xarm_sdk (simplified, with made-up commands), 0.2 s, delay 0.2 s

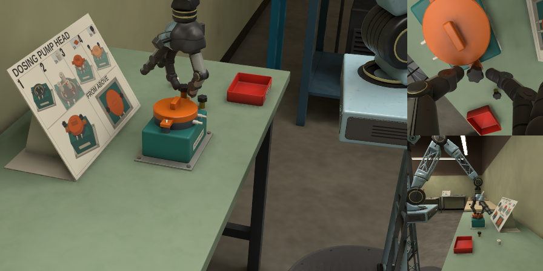R 572 53 149, 0 0 -100, 82 -58 -1, 36, tips 0 -31 176, 30 122 160, 0 28 178, -30 124 157. Camera 248 1566 856, 15 -86 -48, -98 -19 3
arm.set_servo_cartesian([571.6, 52.9, 149.1, -179.7, 0.0, 54.8])
arm.set_gripper_position(202)
arm.move_thumb(0.0, -31.1, 175.7)
arm.move_index(30.3, 121.5, 159.8)
arm.move_middle(0.0, 28.4, 177.9)
arm.move_ring(-30.3, 124.3, 157.0)

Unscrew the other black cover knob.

arm.set_servo_cartesian([571.1, 52.3, 149.2, -180.1, 0.4, 11.7])
arm.set_gripper_position(201)
arm.move_thumb(0.0, -31.3, 175.6)
arm.move_index(30.3, 124.5, 156.8)
arm.move_middle(0.0, 27.9, 177.8)
arm.move_ring(-30.3, 123.6, 157.4)
